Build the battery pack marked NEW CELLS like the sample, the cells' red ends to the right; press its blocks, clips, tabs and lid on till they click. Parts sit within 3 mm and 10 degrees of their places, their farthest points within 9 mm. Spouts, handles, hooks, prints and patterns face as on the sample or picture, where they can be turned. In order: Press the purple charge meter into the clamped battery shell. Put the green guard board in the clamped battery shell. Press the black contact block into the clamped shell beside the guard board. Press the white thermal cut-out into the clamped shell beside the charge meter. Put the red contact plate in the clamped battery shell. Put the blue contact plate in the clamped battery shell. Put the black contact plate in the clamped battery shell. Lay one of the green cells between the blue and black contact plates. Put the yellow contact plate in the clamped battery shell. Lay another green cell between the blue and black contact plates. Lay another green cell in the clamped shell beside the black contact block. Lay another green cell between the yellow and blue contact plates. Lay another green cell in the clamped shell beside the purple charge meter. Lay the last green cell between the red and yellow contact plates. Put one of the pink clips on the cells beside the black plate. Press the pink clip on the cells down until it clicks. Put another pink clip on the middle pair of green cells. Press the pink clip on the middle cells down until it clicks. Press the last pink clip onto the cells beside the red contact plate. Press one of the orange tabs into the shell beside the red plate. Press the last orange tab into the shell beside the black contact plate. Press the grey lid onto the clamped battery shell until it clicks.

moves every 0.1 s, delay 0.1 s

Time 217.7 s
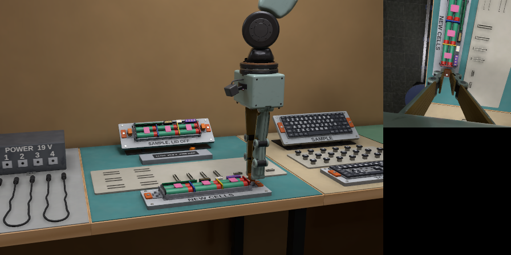C514 R538595515500600500472500596019e605414507

R500508500
R500509500
R500509500
R500506500
hold
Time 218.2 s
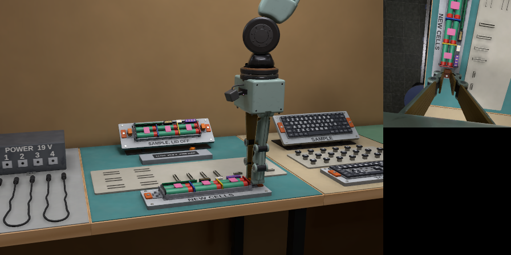C514 R538598515500600500472500596019e603415508

R500503500
R500500500
hold
hold
R500500500500500500510
R500500500500500500509
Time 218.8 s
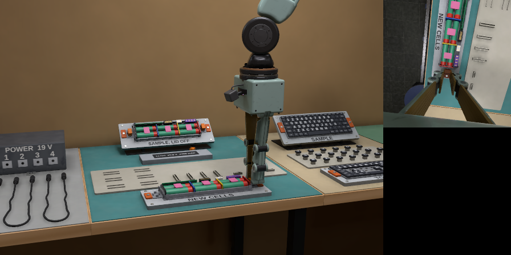C514 R538598515500600500472500596019e603415508

hold
hold
hold
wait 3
R499493500500500500506
R498487504500501500500
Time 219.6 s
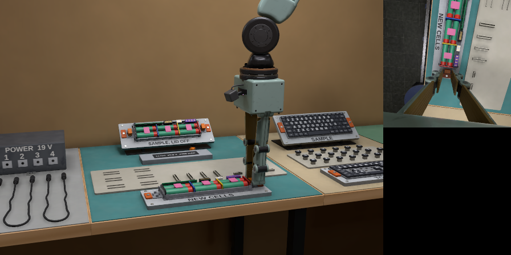C514 R537597515500600500472500596028e604414508

R492485518500507500500
R483490534500513500500
R478495546499520500500
R476498550500524500500
R476500551501527500500
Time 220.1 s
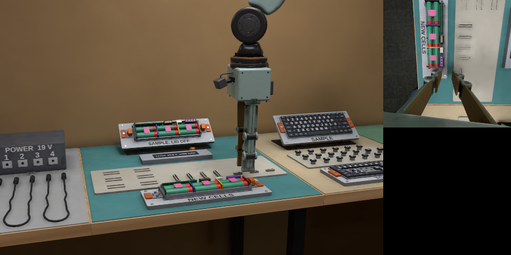C514 R529592533500600499499501600034e602416518

R477500549501529500500
R478500548501530501500
R477501548502531501500
R477501548502531501500
R476501548502531501500
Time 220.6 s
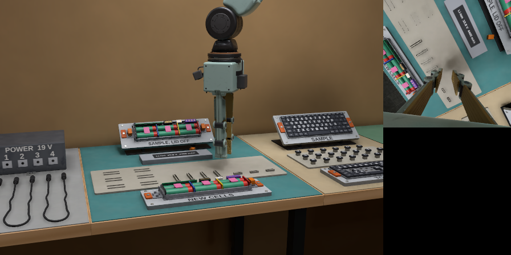C514 R518592556501600498547501588034e596425532

R477500549502530501500
R476501549502529501500
R476502550502527501500
R477502548502525501500
R480505542502520501500
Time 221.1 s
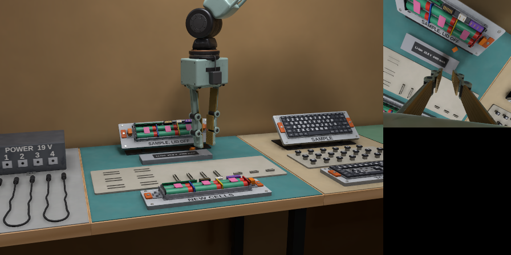C514 R505592582501600498585500552034e589436547

R483508534502514501500
R489510521502508501500
R495510510
R498506502502501502500
hold
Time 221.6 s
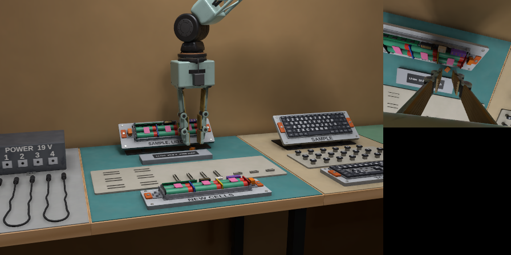C514 R499596595501600499594500535034e585443553

hold
hold
hold
hold
hold
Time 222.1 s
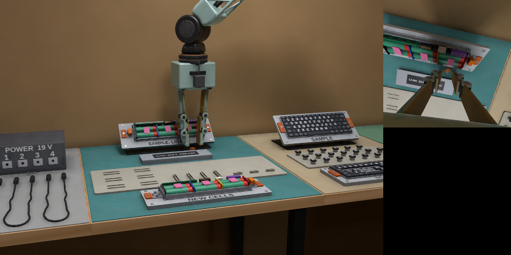C514 R499596595500600500594500535034e585442552

hold
R501506500
R501512500500501499500
R500515500
R499512499500500500500
R500507500
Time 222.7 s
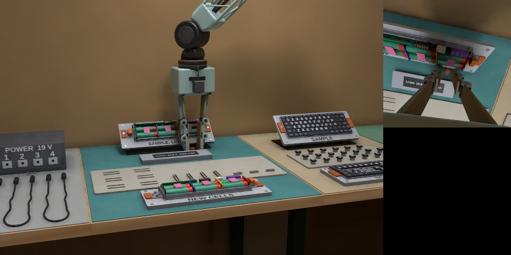C514 R499601594501600500594500534034e583445553

hold
R500500500
hold
R500500500500500500475
hold
hold
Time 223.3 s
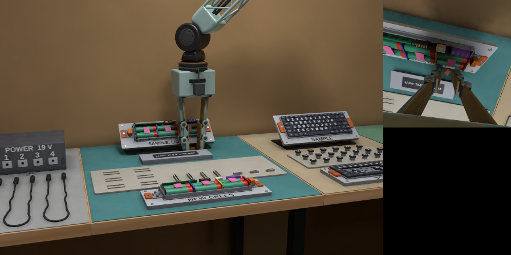C514 R499602595500600500594500534034e583445553

hold
hold
hold
hold
R500500500500500500494
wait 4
R500494500
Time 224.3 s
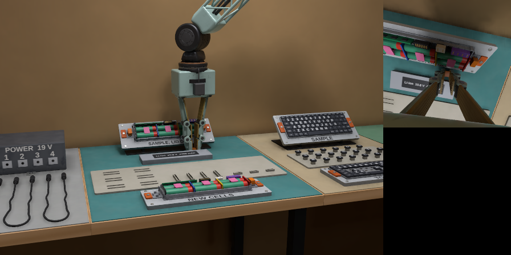C514 R499602595500600500594500534014e583445553

R500488497
R499482485
R498483471
R498487456
R498494448
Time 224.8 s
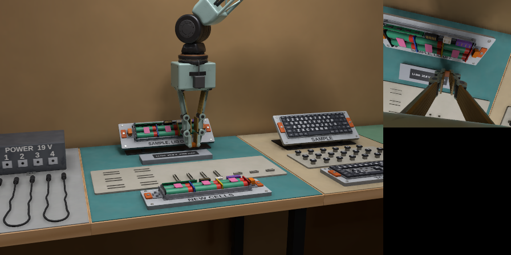C514 R499595583500600500594500534014e585439545

R497498445
R497502447
R498505454
R498508463
R499512476
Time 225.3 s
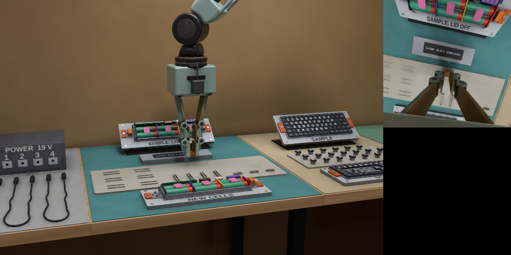C514 R497596558500600501594499534014e584435531

R500513488
R500511497
R500507500
R500504501
hold
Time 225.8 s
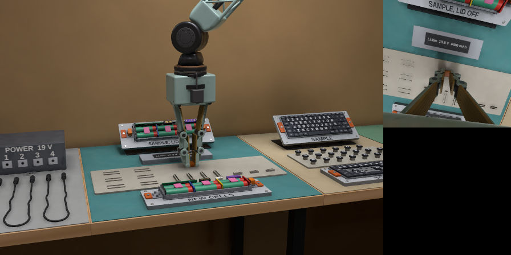C514 R497601555500600500594500534014e582437530

hold
R500500500500500500510
hold
hold
hold
hold
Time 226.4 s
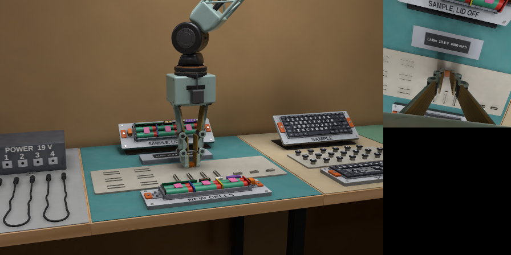C514 R497601555500600500594500534024e582437530

hold
R500494500500500500507
R500489500501502500500
R501486500502511501500
R500489499504520501500
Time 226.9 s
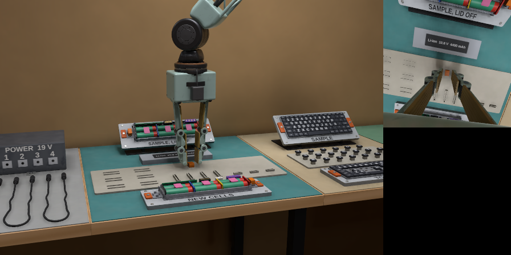C514 R497596555499600502597500524031e584435529

R500493499505527500500
R499497498506530500500
R499498499507531499500
R498497498507531498500
R497498499507532498500
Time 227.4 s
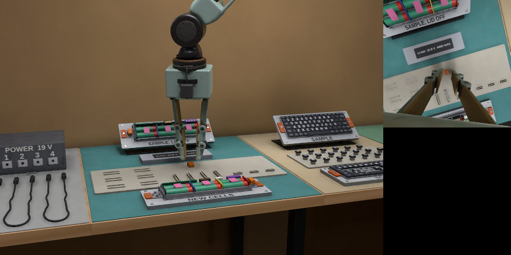C514 R497594554504599512595499469031e582435524

R498498499507535497500
R498497499507537496500
R496498500506538495500
R495498500505537494500
R495500500504533494500
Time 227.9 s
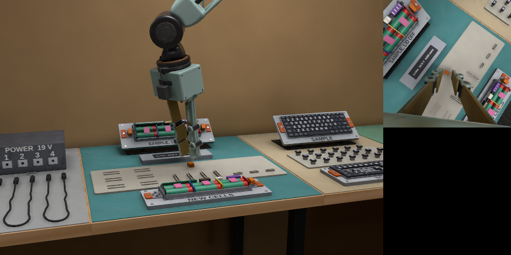C514 R495593554522597514554500416031e574444522

R496501500503527494500
R496502500502518496500
R497504500501509498500
R499503499
hold
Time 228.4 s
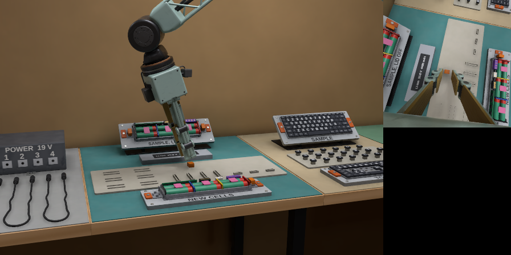C514 R494594554529595511534500406031e568452524

hold
hold
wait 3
R500506500
R500512501500501500500
R500515501
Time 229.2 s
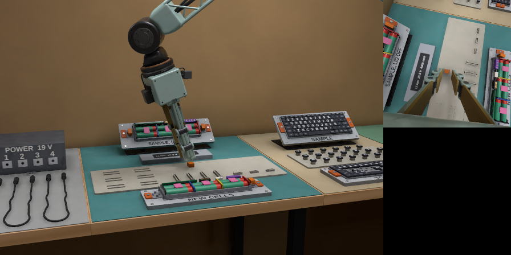C514 R494596554529595511534500406031e567453524

R500512500
R500507499
R500503500
hold
hold
R500500500500500500484
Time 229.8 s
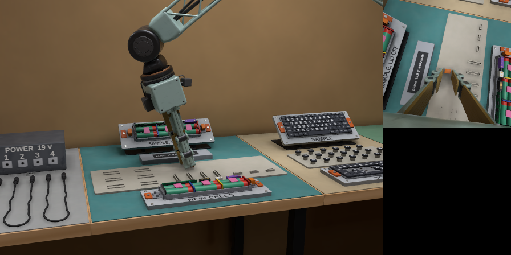C514 R494600554529595510533500406031e566455525

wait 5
R500500500500500500495
hold
hold
R500494500499500500500
R498488498497499500500
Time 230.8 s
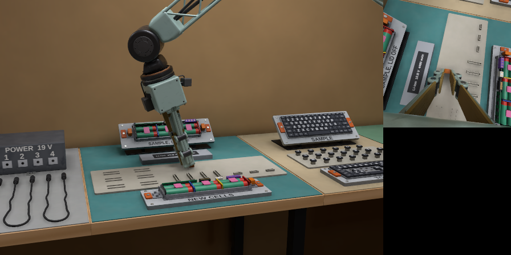C514 R494600554529595510533500406019e566455525

R492485493487496500500
R485488488476493500500
R480493486467492503500
R479497484461492507500
R480499485460493514500
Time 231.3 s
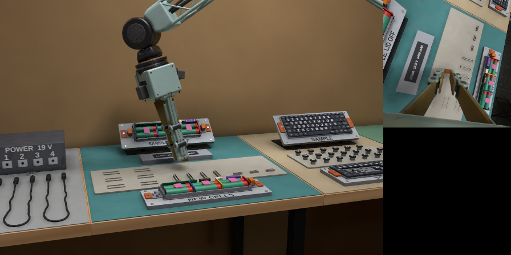C514 R487593548528594481544470415019e564462537

R481501485460496519500
R483502484463500525500
R483503483467503530500
R485502483475507531500
R486503484482510531500
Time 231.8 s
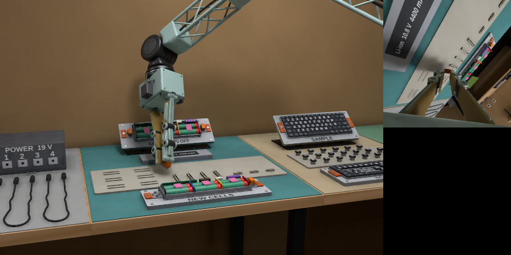C514 R478594539498571429567449446019e569467558

R487502484489512528500
R487502484495514525500
R489501483499514523500
R489503483502514520500
R487503482505514517500
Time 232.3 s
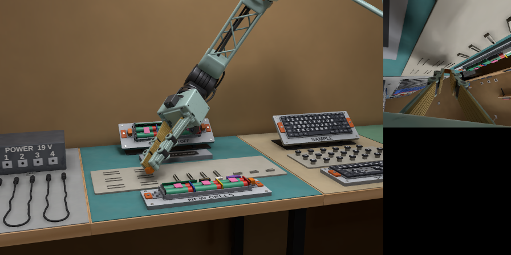C514 R471596530453548427573475436019e574460559

R487503480507514515500
R488505481508513512500
R489508484507511508500
R492509489505507505500
R496509495
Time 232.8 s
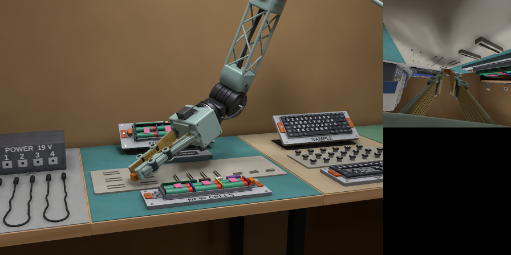C514 R464598521428542445560498420019e572456548

R500506499
R500503500
hold
hold
hold
